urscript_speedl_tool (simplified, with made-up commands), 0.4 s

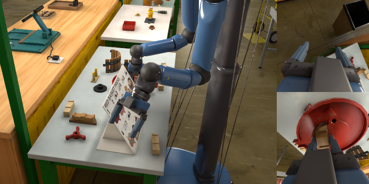R 17 904 1593, 3 97 26, -99 -1 14, 45. L -38 686 860, -44 80 -40, -75 -9 65, 94. Base. Camera 1761, 2 53 85, 100 -3 0

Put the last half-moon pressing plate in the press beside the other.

right: speedl(in_tool([-0.007, 0.000, -0.056, 0.00, 0.00, 0.00]), a=5)
right: rq_move(132)
left: speedl(in_tool([0.000, 0.000, 0.000, 0.00, 0.00, 0.00]), a=5)
left: rq_move(0)
set_base([0.000, 0.000, 0.000])
